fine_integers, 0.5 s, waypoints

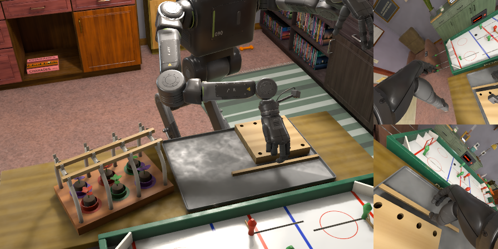R 580 -132 59, 0 0 -100, 97 -25 0, 23, tips 15 28 124, 24 66 126, 7 66 126, -10 40 66, -21 39 60. L 599 81 426, -1 0 -100, -100 0 1, 96, tips 15 12 123, 21 -106 124, 4 -106 125, -13 -107 122, -28 -104 102. Base. Camera 1406 -931 979, -71 40 -58, 50 87 -2
57960,-13151,5920,-24828,-19233,-6,2340,1493,2769,12440,2353,6578,12579,672,6640,12563,-979,4030,6621,-2112,3870,5983,59913,8131,42614,22213,-22186,-80,9600,1507,1199,12309,2108,-10565,12424,399,-10619,12530,-1252,-10689,12154,-2813,-10438,10221,0,0,0

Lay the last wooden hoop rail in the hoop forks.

57983,-13152,2044,-24828,-19234,0,2362,1501,2766,12444,2351,6583,12577,670,6582,12585,-982,4037,6622,-2131,3914,5941,59901,8119,42626,22215,-22190,-86,9600,1507,1199,12309,2108,-10565,12424,399,-10619,12530,-1252,-10690,12154,-2813,-10438,10221,6,2,2
